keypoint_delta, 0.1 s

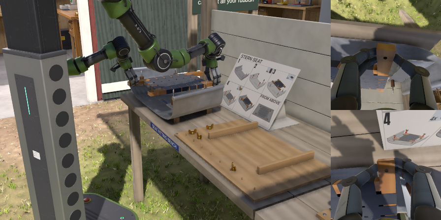R 241 511 1749, 15 99 7, 43 0 -90, 30, tips 0 -23 144, 12 24 146, -12 24 146. L -185 509 1769, 30 94 15, -43 0 90, 30, tips 0 22 144, 12 -24 146, -12 -24 146. Base. Camera 1401, -1 36 93, 100 2 0

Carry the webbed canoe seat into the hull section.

R499550499507500487494500514t500525490i500473489m500478491 L499551499507499487494499514t500474489i500524492m500525490 B500500500
